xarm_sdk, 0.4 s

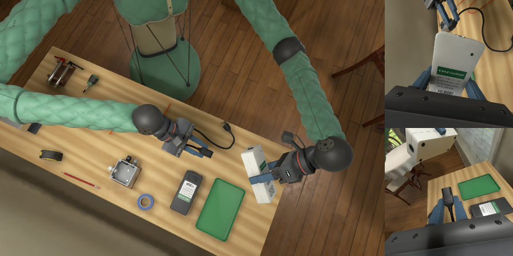R 832 -58 234, 54 59 -60, 68 -72 -11, 23. L 966 71 281, -9 -73 -68, -27 67 -69, 70. Camera 967 -141 1041, -26 10 -96, 34 94 0
right.set_servo_cartesian([831.9, -57.9, 234.4, -169.7, -52.7, 35.0])
right.set_gripper_position(177)
left.set_servo_cartesian([965.9, 70.9, 280.8, -134.6, -14.9, -172.6])
left.set_gripper_position(540)

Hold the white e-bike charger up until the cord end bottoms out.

right.set_servo_cartesian([836.7, -56.8, 253.2, -170.5, -56.1, 43.8])
right.set_gripper_position(0)
left.set_servo_cartesian([946.3, 69.5, 316.1, -125.6, -30.8, -174.2])
left.set_gripper_position(462)
